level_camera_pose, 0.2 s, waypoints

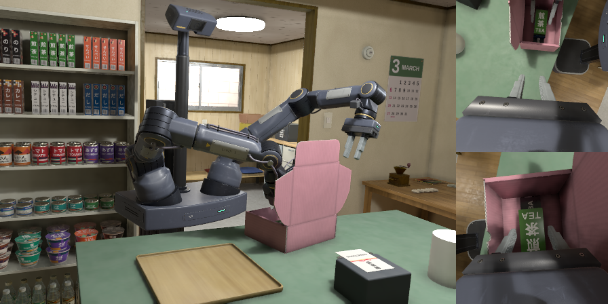R 204 358 1134, 37 88 29, 62 0 -79, 66. L 417 177 1271, -31 91 -26, -63 0 78, 30. Base. Camera 417, 1 14 99, 100 -4 0
R551589533537588529562500421066 L604544568469591474437500578030 B500500500

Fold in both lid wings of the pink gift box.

R550586533537588529562500421066 L604544565
